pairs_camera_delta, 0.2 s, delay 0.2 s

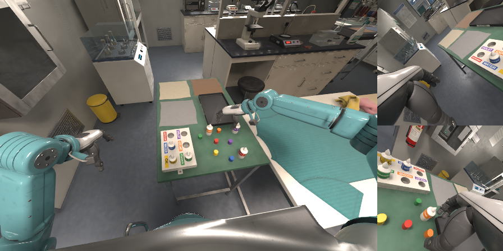R 192 -8 648, -1 65 76, -81 -45 37, 58, tips 15 11 125, 21 83 126, 4 83 126. L -298 96 452, 0 64 77, 14 76 -64, 96, tips 15 12 123, 21 -106 124, 4 -106 125. Base. Head -8 50. Camera 1427, 0 -64 -77

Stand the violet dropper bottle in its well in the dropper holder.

R: position x=+67 y=-28 z=+25 rotation rx=+0.1 ry=+0.1 rz=-0.1 grip=+1 thumb thumb_x=+0 thumb_y=+0 thumb_z=+0 index index_x=+0 index_y=+0 index_z=+0 middle middle_x=+0 middle_y=-1 middle_z=+0 | L: position x=+0 y=+0 z=+0 | head pan=-0.1 tilt=+0.0
